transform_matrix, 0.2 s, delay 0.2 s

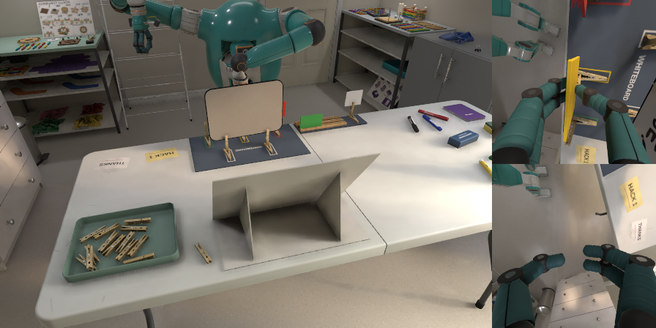R 361 -360 1073, 0 0 -100, 100 -2 0, 24, tips 0 -21 129, 12 20 131, -12 20 131. L 453 42 839, -15 -4 -99, 92 37 -16, 2, tips 0 9 144, 12 -9 147, -12 -10 146. Base. Camera 1697 224 1451, -82 -11 -57, -11 99 -3
right matrix: 0.024 1.000 0.003 0.361 1.000 -0.024 -0.005 -0.360 -0.005 0.003 -1.000 1.073; gripper: 0.024; thumb: 0.000 -0.021 0.129; index: 0.012 0.020 0.131; middle: -0.012 0.020 0.131
left matrix: -0.372 0.915 -0.155 0.453 0.928 0.371 -0.039 0.042 0.021 -0.158 -0.987 0.839; gripper: 0.002; thumb: 0.000 0.009 0.144; index: 0.012 -0.009 0.147; middle: -0.012 -0.010 0.146
base: 0.000 0.000 0.000

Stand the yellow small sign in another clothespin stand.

right index: 0.012 0.021 0.131; middle: -0.012 0.021 0.131
left matrix: -0.371 0.916 -0.155 0.453 0.928 0.370 -0.039 0.042 0.021 -0.158 -0.987 0.839; gripper: 0.020; thumb: 0.000 0.020 0.145; index: 0.012 -0.018 0.147; middle: -0.012 -0.017 0.146
